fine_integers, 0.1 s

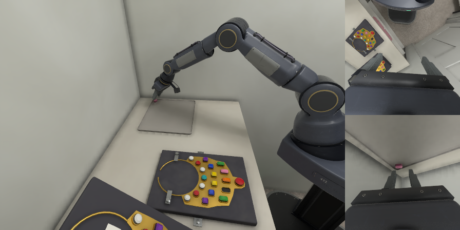R 253 -861 56, 15 -53 -84, 96 27 0, 35. L 376 30 466, 0 0 -100, 0 100 0, 110. Base. Camera 722 -117 518, -50 -65 -57, -77 64 -5
25313,-86117,5632,15990,21020,-4740,3450,37607,2993,46633,-2,-31398,-14,11000,0,0,0

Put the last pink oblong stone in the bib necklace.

24915,-88326,5040,15990,20889,-4872,3450,37601,3013,46636,0,-31407,-7,11000,-2,2,3
